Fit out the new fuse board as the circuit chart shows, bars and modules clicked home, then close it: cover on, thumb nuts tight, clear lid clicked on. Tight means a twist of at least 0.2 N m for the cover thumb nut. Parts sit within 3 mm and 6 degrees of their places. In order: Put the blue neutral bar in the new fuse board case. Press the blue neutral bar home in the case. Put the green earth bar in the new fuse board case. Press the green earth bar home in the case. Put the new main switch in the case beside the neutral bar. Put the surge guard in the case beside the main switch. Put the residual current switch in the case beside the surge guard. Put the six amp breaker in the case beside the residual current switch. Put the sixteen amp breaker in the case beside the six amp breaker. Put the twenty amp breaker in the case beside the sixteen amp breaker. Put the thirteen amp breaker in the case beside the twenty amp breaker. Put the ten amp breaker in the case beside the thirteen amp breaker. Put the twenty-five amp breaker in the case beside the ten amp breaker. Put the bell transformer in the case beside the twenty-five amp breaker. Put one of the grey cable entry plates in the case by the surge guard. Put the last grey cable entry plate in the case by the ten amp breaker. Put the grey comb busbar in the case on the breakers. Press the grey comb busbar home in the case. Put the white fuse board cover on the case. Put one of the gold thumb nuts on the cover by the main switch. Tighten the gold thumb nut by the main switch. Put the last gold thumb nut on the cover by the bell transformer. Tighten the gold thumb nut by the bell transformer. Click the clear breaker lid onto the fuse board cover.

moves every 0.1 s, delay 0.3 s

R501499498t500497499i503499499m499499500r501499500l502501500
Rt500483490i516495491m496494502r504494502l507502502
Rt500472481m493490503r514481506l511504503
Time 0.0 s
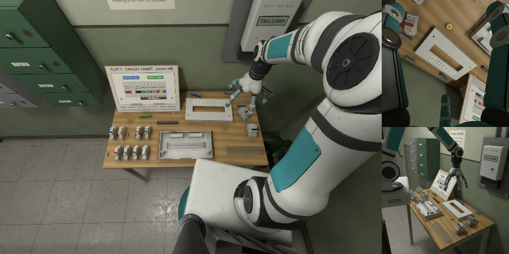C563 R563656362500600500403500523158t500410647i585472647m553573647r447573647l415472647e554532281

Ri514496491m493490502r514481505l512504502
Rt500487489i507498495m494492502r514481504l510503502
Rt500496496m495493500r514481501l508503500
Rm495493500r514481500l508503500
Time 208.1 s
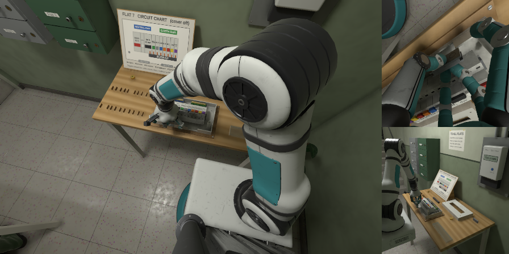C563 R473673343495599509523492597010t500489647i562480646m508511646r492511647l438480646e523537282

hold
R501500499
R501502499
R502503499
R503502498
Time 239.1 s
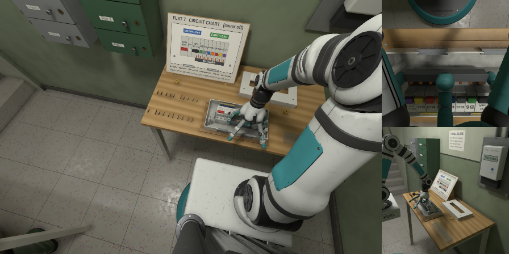C563 R563671330494597475462521590132t500377624i612464629m547563646r512483593l425475646e556532281

R500502499
R501503499
R501503498
R501502498
R500502499
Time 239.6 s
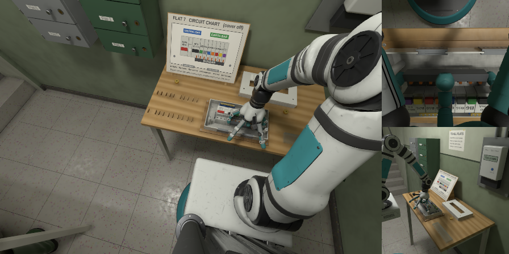C563 R563672330494597476462521590132t500377624i612464629m547563646r512483593l425475646e556532282

R500502499
hold
R501499499
hold
hold
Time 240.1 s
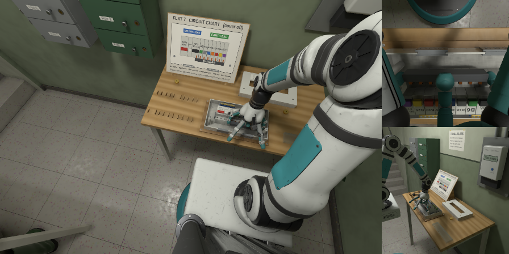C563 R563673331494597476462520590132t500377624i612464629m548563646r512483593l425475646e556533282

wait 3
Ri498501502m501502502l496499501
R500500498i485505511m500499502l497499501
Ri481506513m498498503l498499502
Ri480506512m499499502l497499501
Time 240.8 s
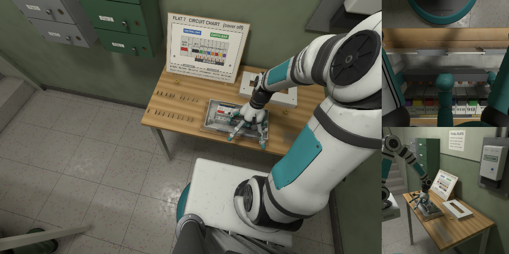C563 R563672331494597476462520590132t500377624i612464629m548563646r512483593l425475646e556533282

Ri482506509m500501502l497499500
Rt500500499i486505506m503505500
Ri488504503m505507498l499500499
Rt500499499i491503501m503505497
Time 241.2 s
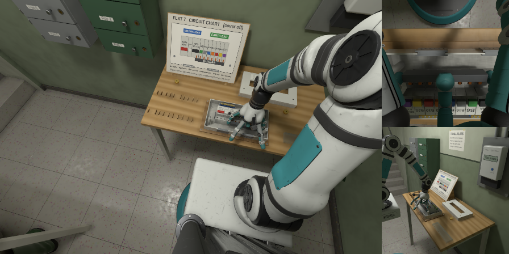C563 R563673330494597476462520590133t500377624i592470642m548564649r512483593l420474648e556533282

Ri492502500m504507495
Ri492502500m504508494
Ri492503500m504509495
Ri494502500m502508497
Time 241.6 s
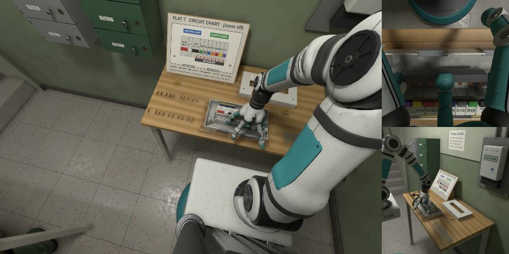C563 R563673330494597476462521590136t500378626i578475647m552568647r512483593l419473647e556533282

R501498500m500507499
R501493500m497503502
R500487500m494499504
R500481500m494497504
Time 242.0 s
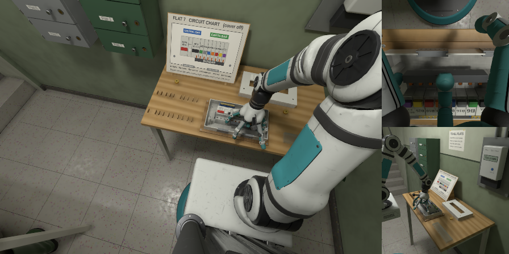C563 R563673330494597475462521590140t500376623i569478647m554571644r512483593l419473647e556533282

R503478498501500500500m498496502
R512477495504500499500m502499499
R522480491507500499500
R532494487510501498500
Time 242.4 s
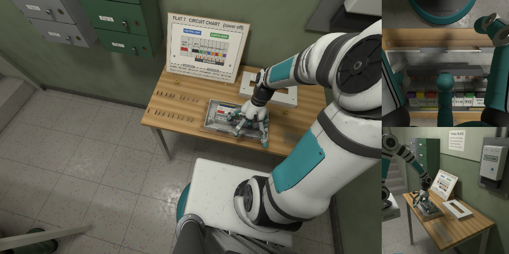C563 R563667330494597476462520590138t500376623i568478647m549571648r512483593l419473647e555531278

R537509486511501497500
R533516488510501497500
R525515491509501497500
R514513494506500498500
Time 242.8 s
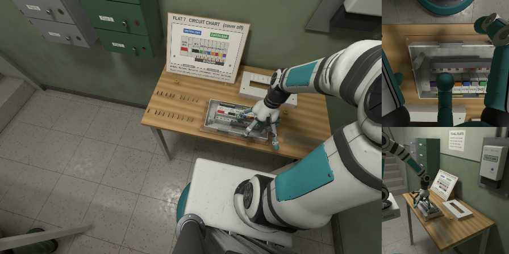C563 R574662327497599488463510592139t500376623i568478647m551571647r512483593l419473647e555528266

R506512497504500499500
R503510499502500499500
R502508500
R500508499
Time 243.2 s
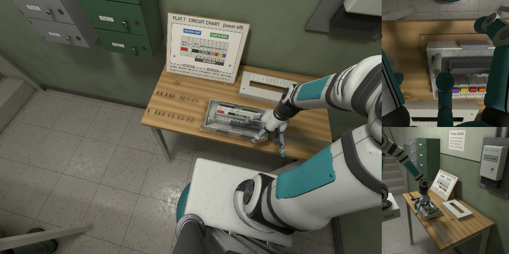C563 R583668324499600499464501593139t500376623i568478647m551571647r512483593l419473647e556528264

R500509499
R500510499m498498501
R499510499m497497503
Rm495496504
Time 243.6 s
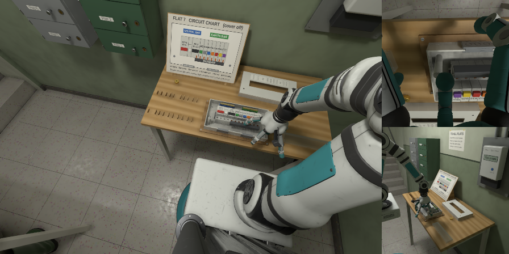C563 R583671324499600502464498593140t500376623i568478647m553572646r512483593l419473647e558528266

Rm493495505
Rm492494504
Rm491494504
R499508499m490494503
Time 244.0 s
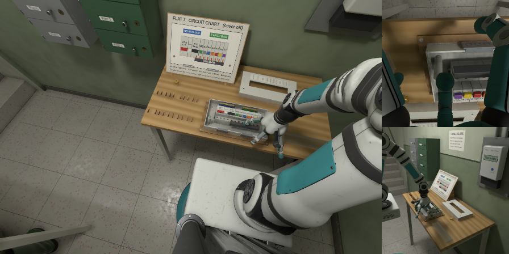C563 R583672325496600504464495593140t500376623i568478647m553572647r512483593l419473647e558529267

Rm491495502
R499507499m493498500
R499500499m493499500
R500492499
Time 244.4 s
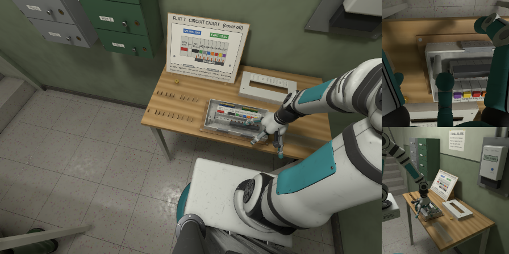C563 R583672325495600504464494593139t500376623i568478647m552571647r512483593l419473647e558529267

R501485503m495498501
R502482506m502499500
R503485506m505500500
R502489504m505501500
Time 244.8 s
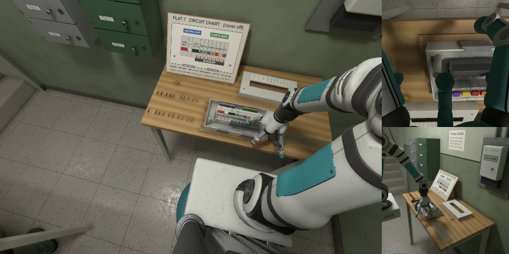C563 R583670324498600501464498593137t500376623i568478647m546571647r512483593l419473647e558528265

hold
R501498500m502501500
Rm501500500
hold
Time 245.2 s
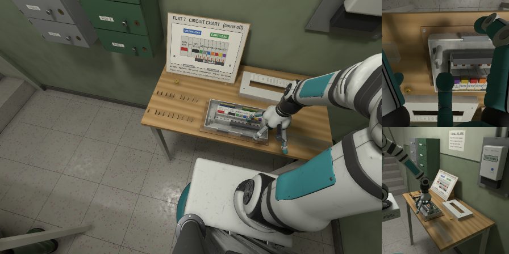C563 R584664327500600500464500593138t500376623i568478647m551571647r512483593l419473647e556528262

Rt500504504i506498501m506508496l492498498
Rt500500501i514495497m512516489l480494490
Ri521493494m511515490l480494490
Rt500499499i521493492m509513490l482494489
Rt500501500i520494490
Ri516495492
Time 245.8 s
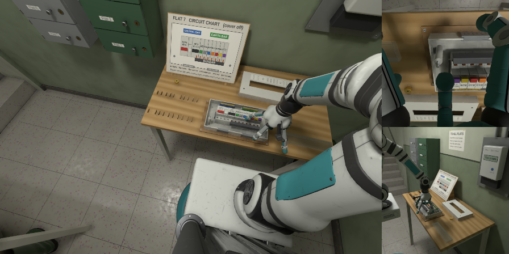C563 R584664327500600500464500593143t500378626i574476647m557578644r512483593l411471644e556528262

Rt500503501i512496494
Rt500504502i508497496
Rt500503502i507498496
Ri507498496
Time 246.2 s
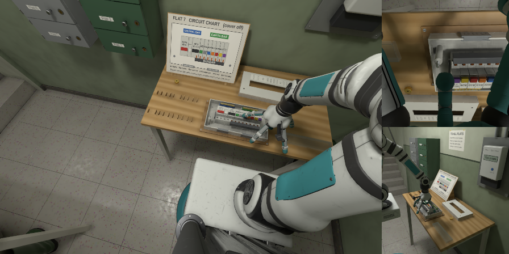C563 R584664327500600500464500593153t500378625i598468637m565590634r512483593l394466634e556528262

Ri506498496
hold
hold
R501490504500503500500
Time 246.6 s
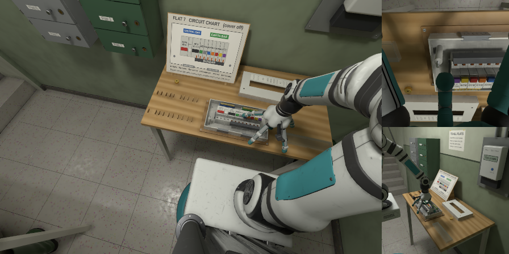C563 R584664327500600500464500593151t500381627i611464630m566591634r512483593l394465634e556528262

R503482510500508500500
R507487523499516500500
R511498537498522501500
R513505547498526502500
R514508550499529501500
